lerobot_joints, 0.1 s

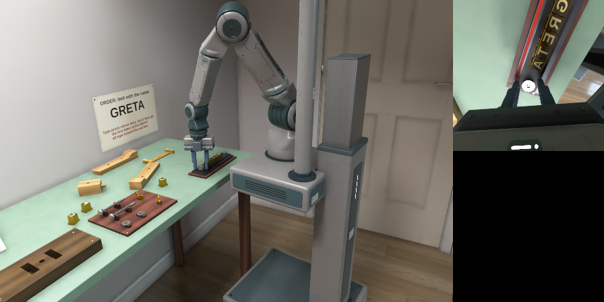R joints -74 31 -46 138 49 28 46, 336 186 36, 0 0 -100, -85 -53 0, 35. Torso joints 492. Base. Camera -496 1050 545, 59 -73 -35, -79 -62 -4
{"j1.pos": -74.4, "j2.pos": 30.8, "j3.pos": -45.6, "j4.pos": 138.0, "j5.pos": 49.3, "j6.pos": 28.4, "j7.pos": 45.7, "grip.pos": 32, "t1.pos": 492.1, "forward.pos": 0.0, "left.pos": 0.0, "turn_left.pos": 0.0}

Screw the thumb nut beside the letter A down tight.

{"j1.pos": -68.0, "j2.pos": 27.8, "j3.pos": -38.3, "j4.pos": 138.0, "j5.pos": 42.6, "j6.pos": 25.6, "j7.pos": 21.7, "grip.pos": 32, "t1.pos": 491.1, "forward.pos": 0.2, "left.pos": 0.0, "turn_left.pos": 0.0}
